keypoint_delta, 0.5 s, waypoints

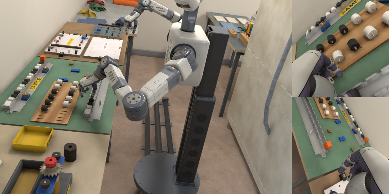R -36 588 1952, 0 100 0, -77 0 -63, 25, tips 15 19 124, 15 75 125, 6 43 74, -10 40 66, -21 39 59. L -215 768 1347, 0 100 0, 100 0 -1, 21, tips 15 -22 124, 15 -72 125, 6 -43 73, -10 -41 63, -22 -40 57. Base. Camera 813, 6 48 88, 99 -12 0

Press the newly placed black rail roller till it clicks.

R505501502500500499500499499t500501501m500500500r500500500l500500500 L501524500495500500504500500t499499500i500501500m500500500r500501502l500500502
